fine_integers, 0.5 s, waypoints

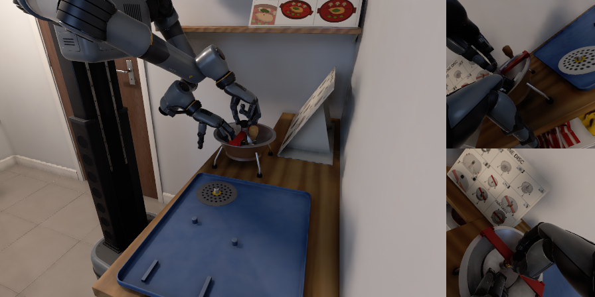R 532 96 153, -2 0 -100, 92 40 -2, 21, tips 17 28 123, 25 65 124, 6 66 124, -14 43 56. L 442 58 57, 17 4 -99, -95 -26 -17, 96, tips 17 13 122, 29 -105 124, 6 -108 124, -18 -107 121. Base. Camera 900 -638 467, -47 76 -45, 85 52 -1
53208,9615,15286,-17148,-26102,152,2124,1658,2794,12322,2519,6523,12396,560,6613,12387,-1359,4309,5624,44199,5778,5674,-23886,18233,-1682,9600,1689,1282,12189,2901,-10549,12366,560,-10830,12434,-1799,-10701,12099,0,0,0

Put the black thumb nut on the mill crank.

53470,9438,15068,-27823,-14296,318,659,2030,4958,11628,2433,5387,12151,560,5643,12014,-1348,4314,5616,44114,5865,4942,-24086,18413,-1343,8827,1683,1262,12196,2906,-10595,12350,560,-9930,12634,-1799,-10704,12098,7,0,-1
